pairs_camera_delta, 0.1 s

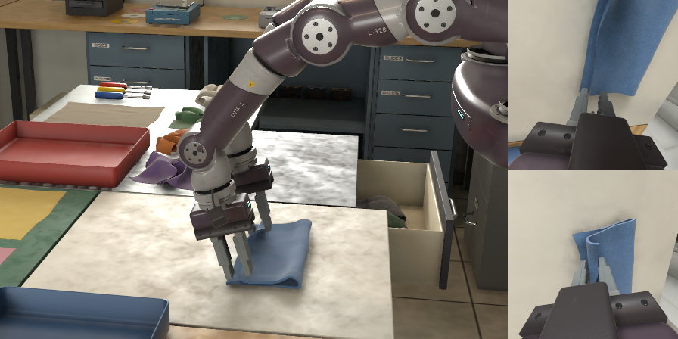R 9 105 1525, 27 92 30, 96 -22 -20, 22. L -27 166 1354, 26 92 30, 96 -21 -20, 22. Base. Camera 1456, 2 -94 -34

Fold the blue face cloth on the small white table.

R: position x=-7 y=+0 z=+1 rotation rx=+0.4 ry=-0.7 rz=+2.0 grip=+14 | L: position x=-7 y=+0 z=+1 rotation rx=-0.1 ry=-0.7 rz=+1.9 grip=+14
